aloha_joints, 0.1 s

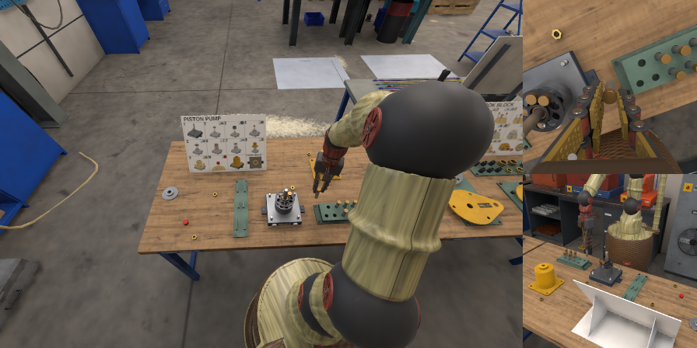R joints 36 -5 33 110 -1 43 6, 382 -254 1027, -1 -1 -100, -66 -75 1, 17. Torso joints 249. Base. Camera 43 159 1734, 56 -25 -79, -40 -92 0
[0.623, -0.093, 0.579, 1.912, -0.012, 0.743, 0.111, 0.13, 0.249, 0.000, 0.000, 0.000]

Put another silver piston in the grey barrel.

[0.515, -0.082, 0.554, 1.880, 0.000, 0.790, 0.035, 0.07, 0.249, 0.000, 0.000, 0.000]
